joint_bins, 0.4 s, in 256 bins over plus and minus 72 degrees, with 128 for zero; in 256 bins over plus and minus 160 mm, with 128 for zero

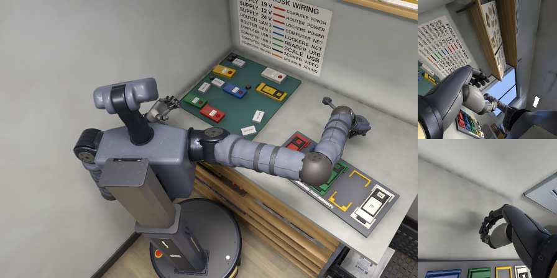R joints 64 119 -84 97 70 -45 53, 275 -739 94, 0 0 -100, 51 -86 -1, 17, tips 15 31 124, 24 63 126, 6 64 125, -10 42 56, -22 42 51. L joints -7 12 -22 137 110 -45 19, 268 -23 281, -52 -77 38, -85 41 -34, 52, tips 15 -14 124, 21 -80 125, 4 -80 125, -12 -81 122, -27 -83 109. Torso joints 619. Base. Camera -494 -379 1154, 57 17 -80, 9 -99 -15

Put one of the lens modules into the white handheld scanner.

142 146 112 115 165 141 64 6 128 128 128 128 128 128 128 128 128 128 128 128 128 128 128 128 128 128 128 128 128 128 138 128 128 128 128 128 128 128 128 128 128 128 128 128 128 128 129 128 128 128
